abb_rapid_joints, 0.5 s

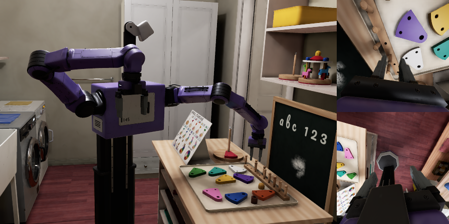R joints 151 48 61 114 -10 -115 95, 386 -175 1259, 0 0 -100, 0 -100 0, 94. L joints 103 16 -57 84 85 -64 54, 359 641 907, -3 3 -100, -81 -58 1, 36. Torso joints 831. Base. Camera 1382 -738 1505, -79 58 -21, 59 81 3
T_ROB_R: MoveAbsJ [150.9,47.6,61.0,113.9,-9.8,-114.5,94.9], vmax, fine, tool0;
T_ROB_R: g_MoveTo 94.0;
T_ROB_L: MoveAbsJ [103.2,16.2,-57.0,83.7,85.2,-63.7,54.1], vmax, fine, tool0;
T_ROB_L: g_MoveTo 35.8;
Set_torso [831.3];
Set_base [0.0,0.0,0.0];

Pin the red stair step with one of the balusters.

T_ROB_R: MoveAbsJ [150.9,47.5,61.0,113.8,-9.8,-114.6,95.0], vmax, fine, tool0;
T_ROB_L: MoveAbsJ [98.8,14.2,-52.5,65.1,81.4,-69.6,75.1], vmax, fine, tool0;
